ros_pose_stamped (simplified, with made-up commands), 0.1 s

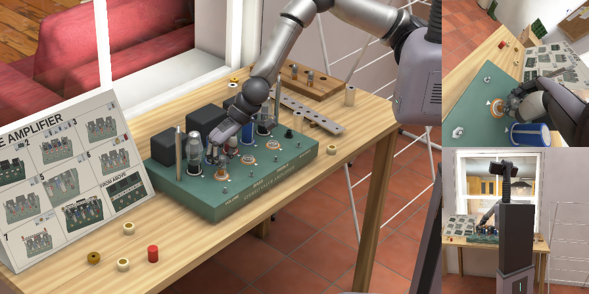R 552 69 108, 0 1 -100, 86 52 1, 13, tips 13 25 104, 19 49 105, 5 51 104, -8 36 47. Base. Camera 493 1513 1080, 4 -84 -54, -100 -6 2
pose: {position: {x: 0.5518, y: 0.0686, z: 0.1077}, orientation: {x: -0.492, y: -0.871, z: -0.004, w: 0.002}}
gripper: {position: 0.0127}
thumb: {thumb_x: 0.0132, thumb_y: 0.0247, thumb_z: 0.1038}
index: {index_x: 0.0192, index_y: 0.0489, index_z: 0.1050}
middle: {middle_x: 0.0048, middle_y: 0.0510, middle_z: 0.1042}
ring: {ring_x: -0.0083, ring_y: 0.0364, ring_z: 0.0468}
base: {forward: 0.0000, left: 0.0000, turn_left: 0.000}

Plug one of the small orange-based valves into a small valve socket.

pose: {position: {x: 0.5517, y: 0.0679, z: 0.0971}, orientation: {x: -0.491, y: -0.871, z: 0.000, w: -0.001}}
gripper: {position: 0.0000}
thumb: {thumb_x: 0.0154, thumb_y: 0.0482, thumb_z: 0.0949}
index: {index_x: 0.0174, index_y: 0.0381, index_z: 0.1008}
middle: {middle_x: 0.0045, middle_y: 0.0408, middle_z: 0.1000}
ring: {ring_x: -0.0083, ring_y: 0.0364, ring_z: 0.0467}
base: {forward: 0.0001, left: 0.0000, turn_left: 0.000}
